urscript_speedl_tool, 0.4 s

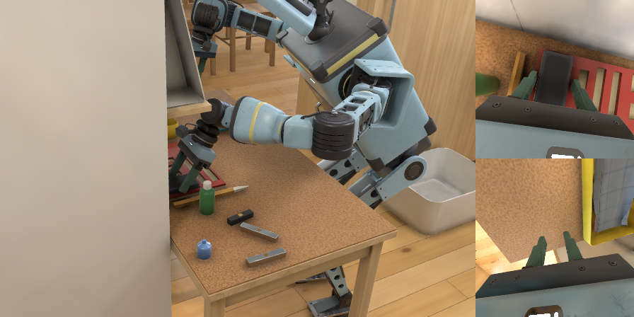R -122 667 1711, -21 98 -3, -86 -20 -48, 35. L -123 767 1206, -48 84 -25, -48 0 88, 67. Base. Camera 796, 2 50 87, 100 -4 0

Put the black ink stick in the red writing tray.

speedl(in_tool([0.000, 0.000, 0.000, 0.00, 0.00, 0.00]), a=5) # right
rq_move(175) # right
speedl(in_tool([0.001, 0.000, -0.050, 0.00, 0.00, 0.00]), a=5) # left
rq_move(98) # left
set_base([0.000, 0.000, 0.000])
